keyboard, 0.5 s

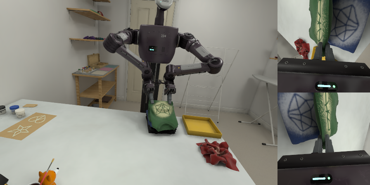R 122 396 912, 21 76 -61, 10 -64 -76, 7. L 249 397 929, -3 77 -64, -10 64 76, 8. Base. Camera 548, 2 34 94, 100 -7 0

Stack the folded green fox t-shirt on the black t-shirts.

R> a2 f32 w23 k3 l1 x3 L> a4 f31 w23 k3 l1 x3
